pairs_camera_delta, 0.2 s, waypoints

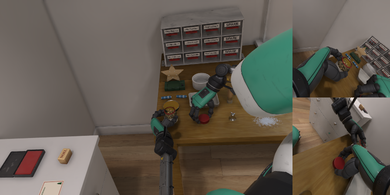R 241 86 1047, 16 77 62, -93 33 -18, 40, tips 15 15 125, 23 72 126, 5 70 126, -10 43 56, -22 42 51. L 97 76 1047, 59 -36 72, 81 27 -52, 47, tips 16 -16 124, 24 -78 125, 7 -78 125, -10 -43 56, -22 -42 51. Camera 771, -16 -77 -62

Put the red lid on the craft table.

R: position x=+0 y=-1 z=-1 grip=+2 thumb thumb_x=+0 thumb_y=-1 thumb_z=+0 index index_x=-1 index_y=+2 index_z=+0 middle middle_x=+0 middle_y=+2 middle_z=+0 ring ring_x=+0 ring_y=-1 ring_z=+0 little little_x=+0 little_y=+0 little_z=+0 | L: position x=+0 y=+0 z=+0 rotation rx=+0.0 ry=+0.0 rz=-0.1 grip=-15 thumb thumb_x=+3 thumb_y=-46 thumb_z=-19 index index_x=-2 index_y=+24 index_z=-6 middle middle_x=-1 middle_y=+22 middle_z=-7 ring ring_x=+0 ring_y=+0 ring_z=+0 little little_x=+0 little_y=+0 little_z=+0
